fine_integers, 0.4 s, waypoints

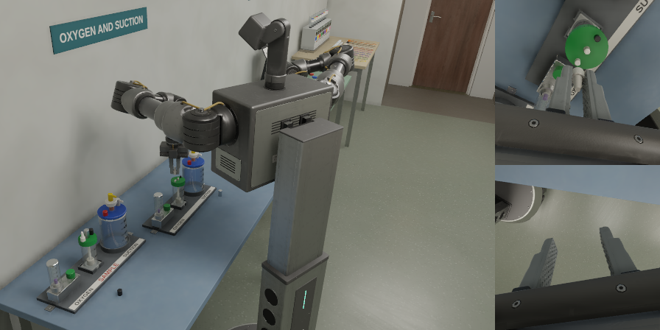R 358 -399 284, 0 0 -100, 75 -66 0, 52. L 506 66 191, 0 0 -100, -67 -74 0, 14. Base. Camera -844 939 1052, 65 -61 -46, -67 -74 6
35848,-39923,28364,-28641,-12879,65,5214,50602,6644,19100,-29296,11329,-32,1405,0,0,0

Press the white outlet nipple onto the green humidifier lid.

35850,-39916,28364,-28645,-12880,70,5214,50551,6725,17692,-29291,11334,-30,0,0,0,2
